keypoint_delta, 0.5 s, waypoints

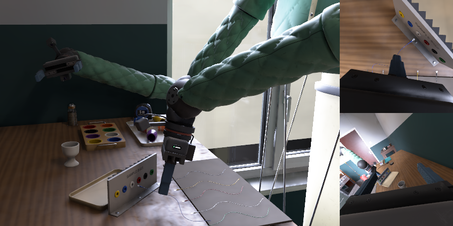R -347 187 1170, 10 7 -99, -97 23 -8, 110. L -11 385 784, -23 95 -19, -5 18 98, 0. Camera 431, 0 26 97, 100 -1 0

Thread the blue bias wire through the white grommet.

R500500500 L493501505498500503500499494
